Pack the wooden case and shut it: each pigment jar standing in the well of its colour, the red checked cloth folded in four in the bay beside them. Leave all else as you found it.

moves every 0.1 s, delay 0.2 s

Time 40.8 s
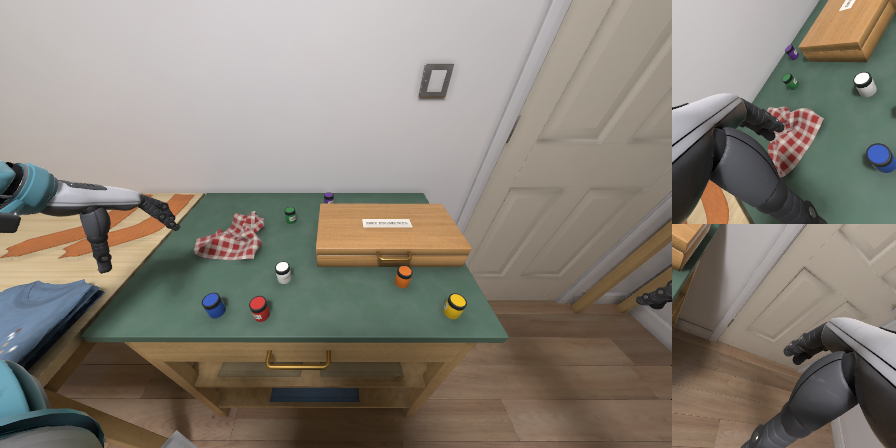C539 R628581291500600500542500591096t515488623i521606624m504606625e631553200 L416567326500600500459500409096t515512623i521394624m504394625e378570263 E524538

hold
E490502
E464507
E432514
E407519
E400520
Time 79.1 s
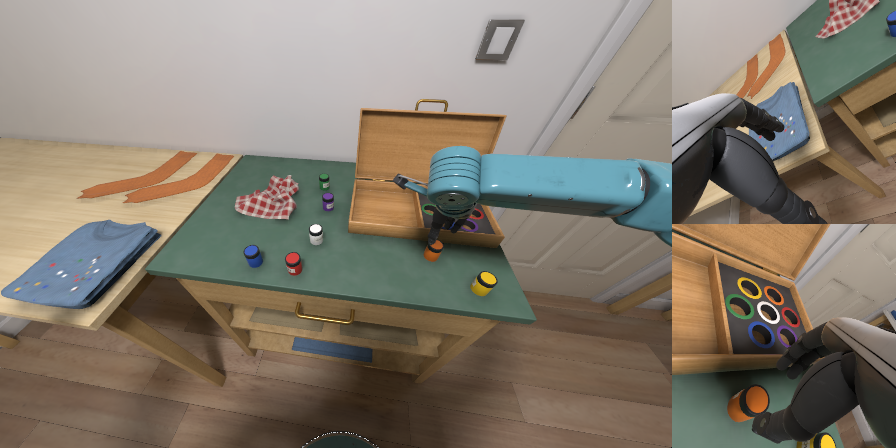C545 R564593340500600500580500560054t515513625i521581625m504581625e610538295 L379565268500600500512500401096t515512623i521394624m504394625e379568194 E493545

R499519501
R500515500
R500508500
R500503500
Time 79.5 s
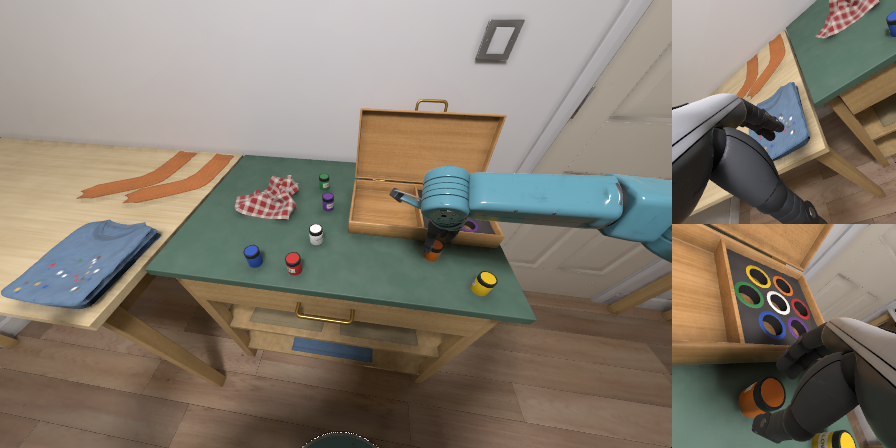C545 R563601340500600500580500560054t515513625i521581625m504581625e609542295 L379565268500600500512500401096t515512623i521394624m504394625e379568194 E493545

R500500500
Rt500504500i500497500m500497500
Rt500510500i500492500m500492500
Rt500513500i500488500m500488500
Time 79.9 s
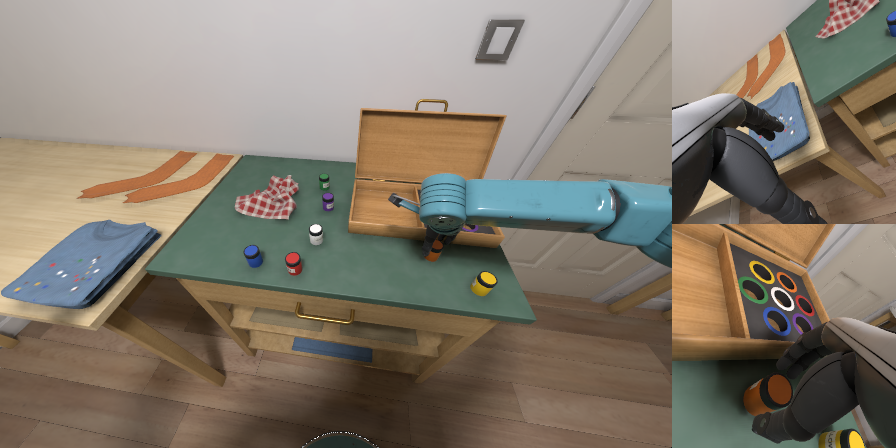C545 R563603340500600500580500560054t515513625i521581625m504581625e609543295 L379565268500600500512500401096t515512623i521394624m504394625e379568194 E493545

Rt500512500i500488500m500488500
Rt500501499i500499500m500499500
Rt501504499i500498500m500501500
Rt501510498i499495499m500499499
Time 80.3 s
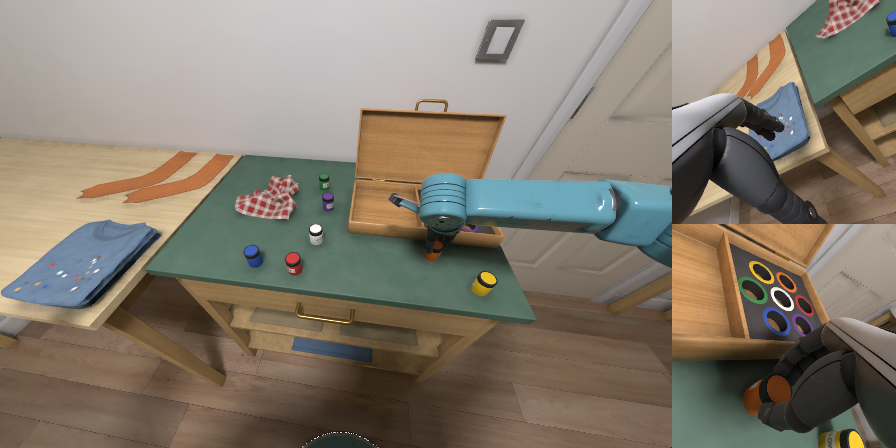C545 R563603340500600500580500560031t515524625i521570626m504569625e609543295 L379565268500600500512500401096t515512623i521394624m504394625e379568194 E493545

Rt501512497i499493498m500497499
Rt501506498i500495498m500498499
Rt501508498i500493498m500496499
Ri500493499
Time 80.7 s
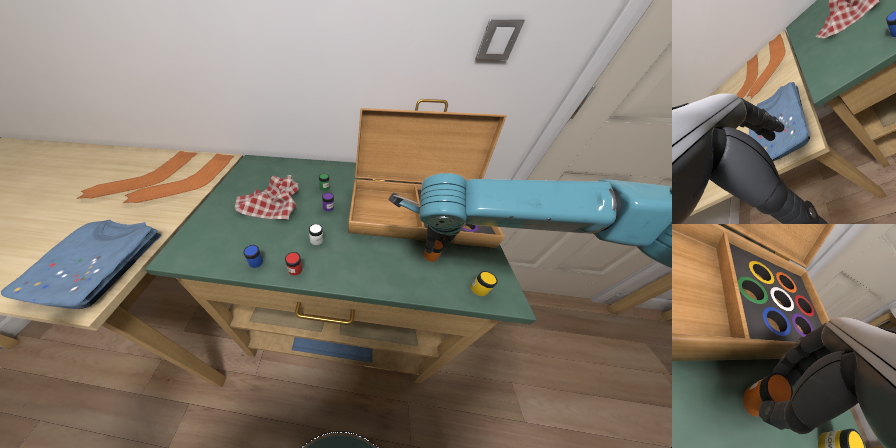C545 R563603340500600500580500560029t515526624i521571625m504571625e609543295 L379565268500600500512500401096t515512623i521394624m504394625e379568194 E493545

hold
hold
hold
hold
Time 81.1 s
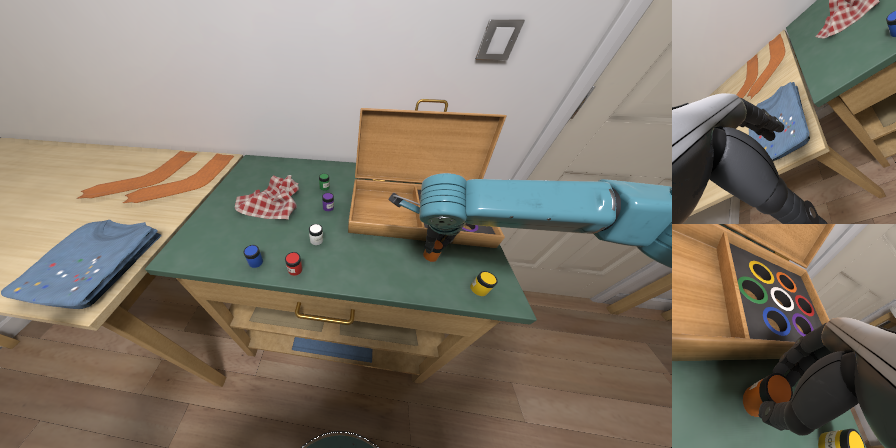C545 R563603340500600500580500560029t515525624i521570625m504570625e609543295 L379565268500600500512500401096t515512623i521394624m504394625e379568194 E493545

hold
Rt500510499
Rt500510498i500493499
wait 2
R500489500t501511497
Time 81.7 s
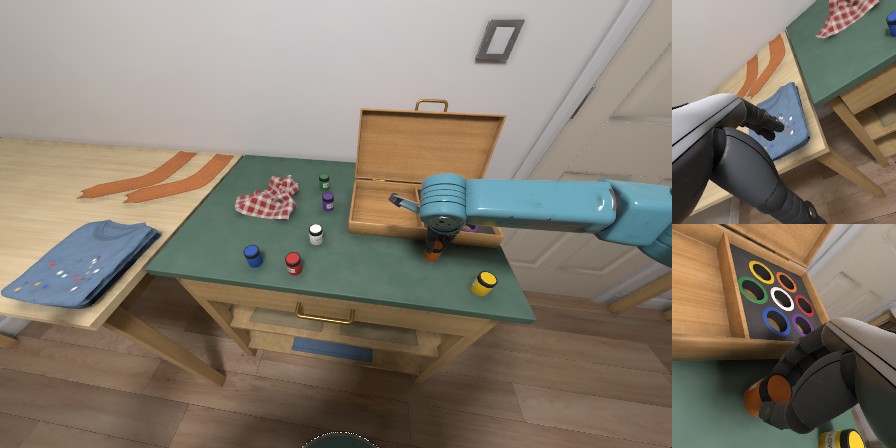C545 R563603340500600500580500560029t515526624i522570625m504570625e609543295 L379565268500600500512500401096t515512623i521394624m504394625e379568194 E493545

R500477500i499492498
R501467501500499500500e502483499
R503463504500498500500e502476498
R508468512500494500500t501512497m500496499e506476494
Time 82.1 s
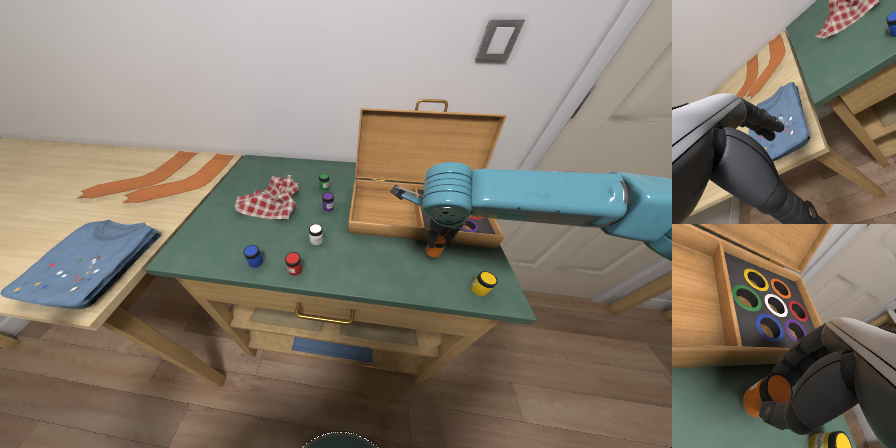C545 R563597340500600500580500560029t515526624i521570625m504570625e609541295 L379565268500600500512500401096t515512623i521394624m504394625e379568194 E493545

R515478521500490500500e509485491
R522489530499486500500e513494488
R526496538500483500500e513501488
R528499540501481500500e512505489
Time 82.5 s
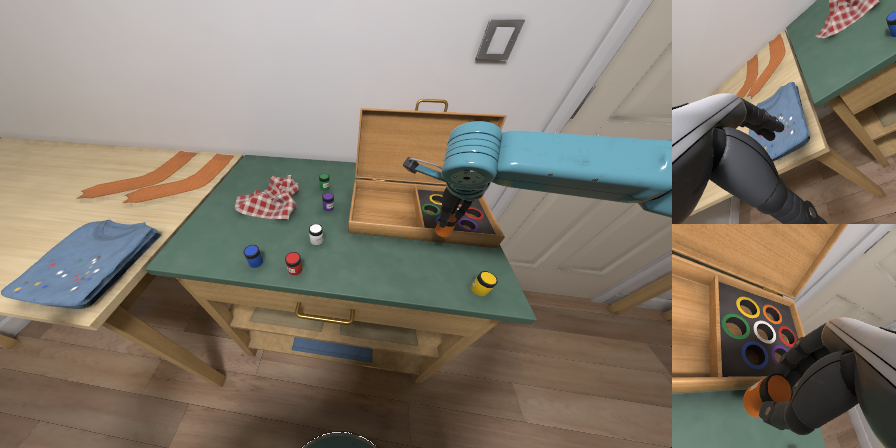C545 R568585347500600500573500569029t515526624i521570625m504569625e612533293 L379565268500600500512500401096t515512623i521394624m504394625e379568195 E493545

R529500540501480500500
R530501541501481500500
R529500541501481500500
R529500541501481500500
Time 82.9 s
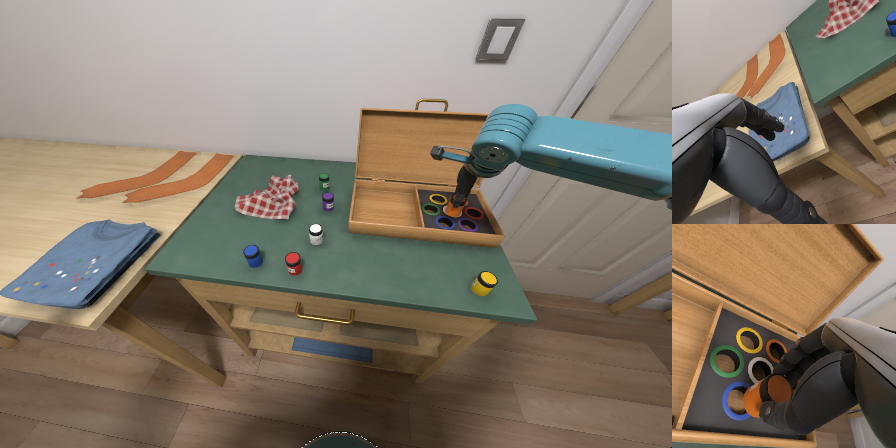C545 R580584363500600499551501586029t515526624i521570625m504569625e617533288 L379565268500600500512500401096t515512623i521394624m504394625e379568194 E493545

R528501540501481500500
R525504536501483500500
R520507530501486500500
R514515519501491500500
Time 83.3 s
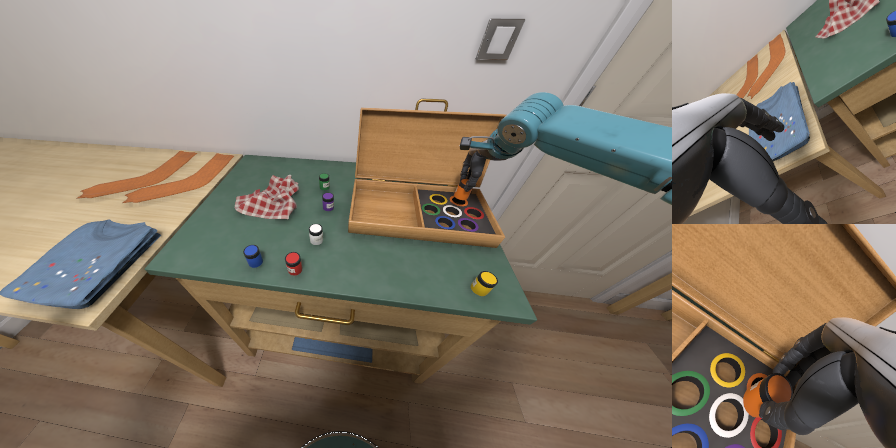C545 R592585380500600499526501597029t515526624i521570625m504569625e616535289 L379565268500600500512500401096t515512623i521394624m504394625e379568194 E493545

R507520510501495500500
R502521504e497506502
R500517501
R500509500
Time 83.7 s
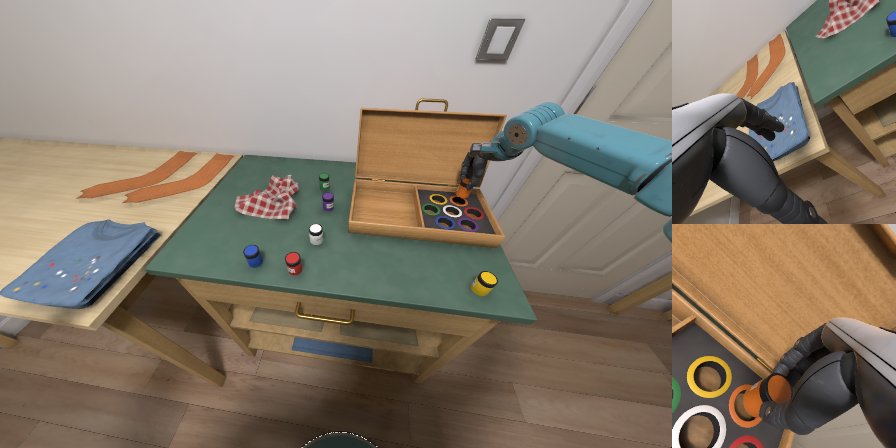C545 R597591388500600500514500599029t515526624i521570625m504569625e612539293 L379565268500600500512500401096t515512623i521394624m504394625e379568194 E493545

hold
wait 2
R500501500
R501501500
R501503500
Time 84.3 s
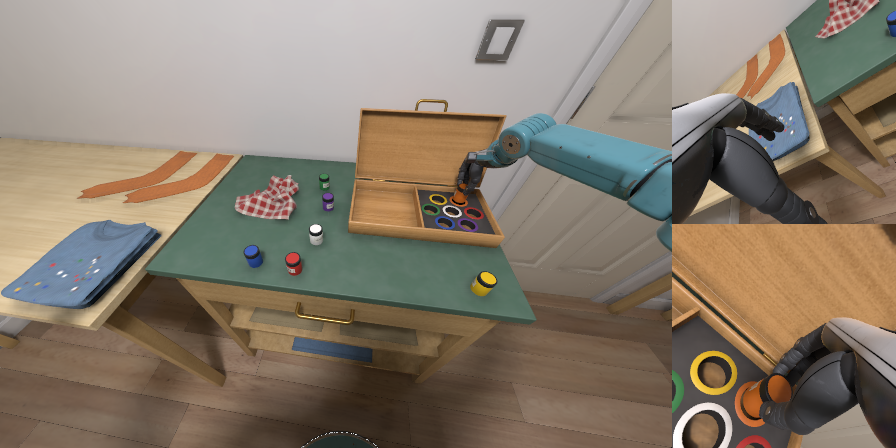C545 R597595388500600500514500599029t515526624i521570625m504569625e612540293 L379565268500600500512500401096t515512623i521394624m504394625e379568194 E493545

R501504499
R500505500
R500505500
hold
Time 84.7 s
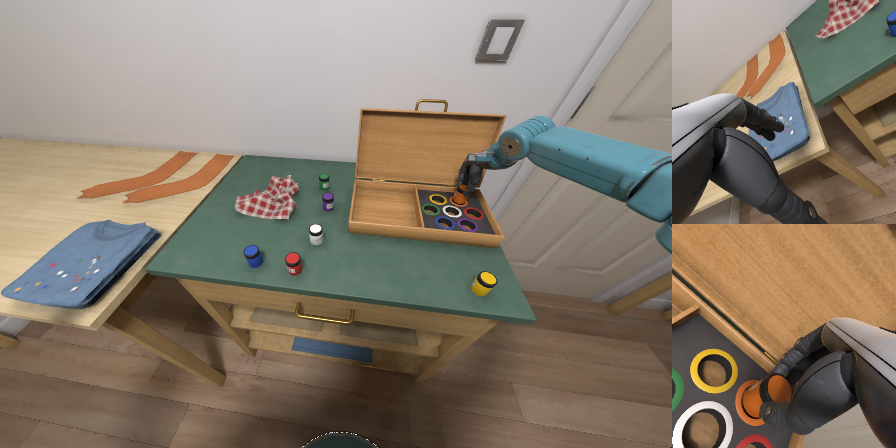C545 R598596388500600500514500599029t515526624i521570625m504569625e612540293 L379565268500600500512500401096t515512623i521394624m504394625e379568194 E493545

hold
hold
R500504500
R500508500
